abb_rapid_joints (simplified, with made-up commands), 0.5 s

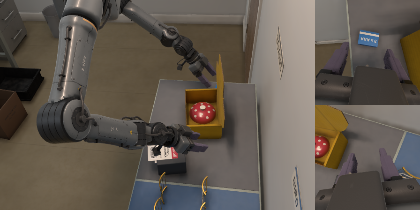R joints -28 70 -39 112 20 -9 48, 322 -334 188, 71 29 -64, 38 -93 0, 49. L joints -8 18 -28 81 -5 -25 14, 423 143 51, 58 -26 -77, -42 -91 0, 75. Torso joints 658. Base. Camera 251 -1068 1142, -6 70 -72, 100 -1 -9
T_ROB_R: MoveAbsJ [-28.1,69.9,-39.4,111.6,20.4,-9.3,48.1], v10, fine, tool0;
T_ROB_R: g_MoveTo 48.6;
T_ROB_L: MoveAbsJ [-8.5,17.7,-28.2,81.1,-5.0,-25.3,14.1], v10, fine, tool0;
T_ROB_L: g_MoveTo 75.3;
Set_torso [657.6];
Set_base [0.0,0.0,0.0];

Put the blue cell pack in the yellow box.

T_ROB_L: MoveAbsJ [0.3,12.0,-29.6,66.3,-4.9,-20.7,12.6], v150, fine, tool0;
T_ROB_L: g_MoveTo 44.3;
Set_base [0.1,0.0,0.0];
